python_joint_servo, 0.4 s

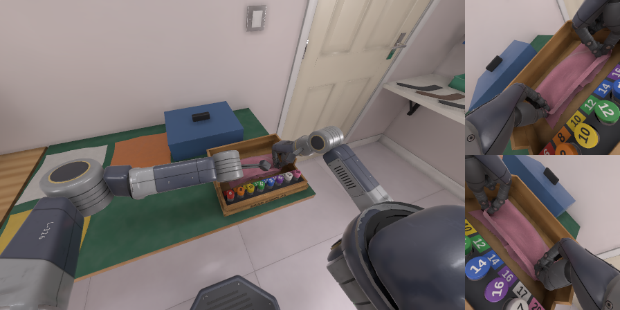R joints 82 53 -74 104 60 -74 -6, 471 -334 37, 0 0 -100, 96 30 0, 0, tips 18 39 123, 23 46 124, 6 42 123, -10 43 56, -22 42 51. L joints -5 81 -94 85 44 -77 81, 465 -139 36, 0 -1 -100, -97 25 0, 0, tips 13 -50 124, 24 -57 126, 6 -58 124, -10 -43 56, -22 -42 51. Torso joints 451. Base. Camera 110 -27 553, 66 -21 -72, -31 -95 0
right.servo_j([1.425, 0.933, -1.296, 1.814, 1.048, -1.287, -0.112])
right.gripper.move(0.000)
right.move_thumb(0.018, 0.039, 0.123)
right.move_index(0.023, 0.046, 0.124)
right.move_middle(0.006, 0.042, 0.123)
right.move_ring(-0.010, 0.043, 0.056)
right.move_little(-0.022, 0.042, 0.051)
left.servo_j([-0.083, 1.412, -1.639, 1.479, 0.773, -1.349, 1.422])
left.gripper.move(0.000)
left.move_thumb(0.013, -0.050, 0.124)
left.move_index(0.024, -0.057, 0.126)
left.move_middle(0.006, -0.058, 0.124)
left.move_ring(-0.010, -0.043, 0.056)
left.move_little(-0.022, -0.042, 0.051)
torso.move(0.451)
base.move(0.000, 0.000, 0.000)

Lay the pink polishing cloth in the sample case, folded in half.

right.gripper.move(0.024)
right.move_thumb(0.015, 0.023, 0.124)
right.move_index(0.024, 0.070, 0.126)
right.move_middle(0.007, 0.070, 0.125)
right.move_ring(-0.010, 0.042, 0.062)
right.move_little(-0.021, 0.040, 0.057)
left.gripper.move(0.020)
left.move_thumb(0.015, -0.029, 0.125)
left.move_index(0.024, -0.069, 0.125)
left.move_middle(0.006, -0.069, 0.125)
left.move_ring(-0.010, -0.041, 0.065)
left.move_little(-0.021, -0.040, 0.059)
